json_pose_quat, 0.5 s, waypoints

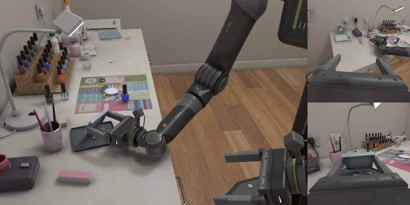R 536 -508 70, 23 -97 4, -97 -23 -1, 93. L 590 -12 204, 33 -86 -39, -93 -37 4, 110. Camera 1016 185 669, -62 -58 -54, -68 73 0
{"right": {"position": [0.536, -0.508, 0.070], "rotation": [0.444, 0.542, -0.433, 0.567], "gripper": 0.093}, "left": {"position": [0.590, -0.012, 0.204], "rotation": [0.322, 0.697, -0.458, 0.448], "gripper": 0.110}}

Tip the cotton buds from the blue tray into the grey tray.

{"right": {"position": [0.540, -0.498, 0.082], "rotation": [0.402, 0.528, -0.518, 0.540], "gripper": 0.091}, "left": {"position": [0.590, -0.011, 0.204], "rotation": [0.322, 0.697, -0.458, 0.449]}}
